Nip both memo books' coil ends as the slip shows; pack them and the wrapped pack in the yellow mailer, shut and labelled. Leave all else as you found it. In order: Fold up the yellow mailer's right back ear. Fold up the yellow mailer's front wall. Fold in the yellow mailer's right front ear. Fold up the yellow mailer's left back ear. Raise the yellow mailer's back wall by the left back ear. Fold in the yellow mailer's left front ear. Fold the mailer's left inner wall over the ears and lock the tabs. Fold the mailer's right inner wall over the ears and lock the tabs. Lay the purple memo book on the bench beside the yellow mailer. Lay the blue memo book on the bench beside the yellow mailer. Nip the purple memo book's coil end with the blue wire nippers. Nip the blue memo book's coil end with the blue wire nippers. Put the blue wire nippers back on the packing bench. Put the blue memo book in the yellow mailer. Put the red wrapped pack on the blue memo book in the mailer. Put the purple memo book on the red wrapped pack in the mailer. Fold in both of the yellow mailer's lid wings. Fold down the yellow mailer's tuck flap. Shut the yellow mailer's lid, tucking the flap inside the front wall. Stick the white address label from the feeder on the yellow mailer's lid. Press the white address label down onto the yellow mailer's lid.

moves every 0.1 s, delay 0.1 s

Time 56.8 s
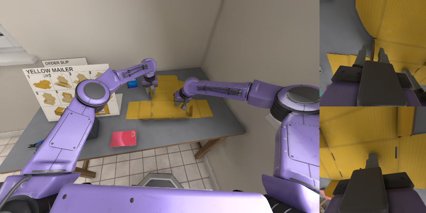C552 R529639365476594524597523507000e598557297 L488633386501600507600499503037e448563310

hold
hold
hold
L500501502499500500486
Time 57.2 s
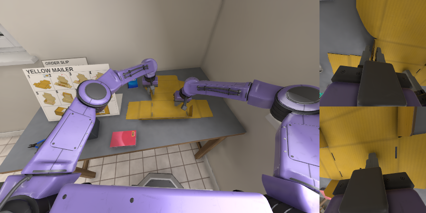C551 R529639365476594524597523507000e598557297 L488634386500600507600500503020e449563310

hold
hold
hold
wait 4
L500497496502500500500
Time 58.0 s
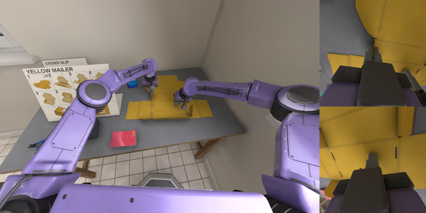C551 R529639365476594524597523507000e598557297 L488633386500600507600500504007e448563310

L501493489504500501500
L501490482505500501500
L501490479505500501500
L501492478505500500500
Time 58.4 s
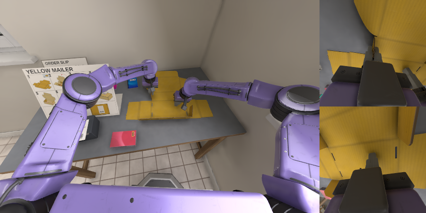C552 R529639364476594523597523508000e598557297 L488631382499599512600500504008e444557309

L502494477505501500500e480474491
L503497475504501500500e482477491
L503500475504502500500
L504504475504502500500
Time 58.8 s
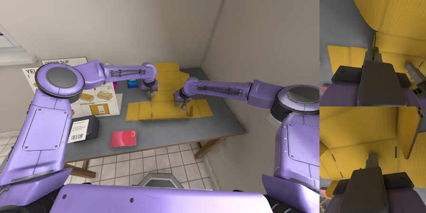C552 R529639364476594523597523508000e598557297 L488629375499598520600500505008e437547306

L504509476504502500500
L503513476
L503517478
L502521481498501501500
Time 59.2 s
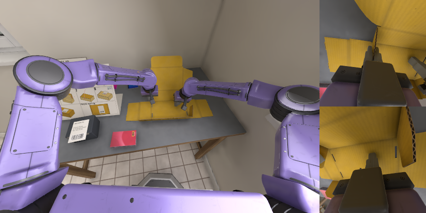C551 R529639365476594523597523508000e598557297 L488631368500597526600499505008e433541304

L503524484
L502524490e502507503
R503511502500500499510 L502522496e501510504
R504495499503500497509 L501520500
